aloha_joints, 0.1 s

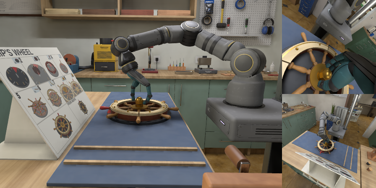R joints 41 62 67 79 -35 95 -133, 465 1 70, 13 -5 -99, -92 37 -14, 38, tips 13 14 104, 17 64 105, 3 65 106. Torso joints 578. Base. Camera 450 808 268, 1 -98 -21, -100 -2 1
[0.723, 1.084, 1.170, 1.376, -0.618, 1.658, -2.314, 0.47, 0.013, 0.014, 0.104, 0.017, 0.064, 0.105, 0.003, 0.065, 0.106, 0.578, 0.000, 0.000, 0.000]

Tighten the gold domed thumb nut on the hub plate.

[0.720, 1.082, 1.169, 1.377, -0.621, 1.660, -2.314, 0.48, 0.013, 0.014, 0.104, 0.017, 0.064, 0.105, 0.003, 0.064, 0.106, 0.578, 0.000, 0.000, 0.000]
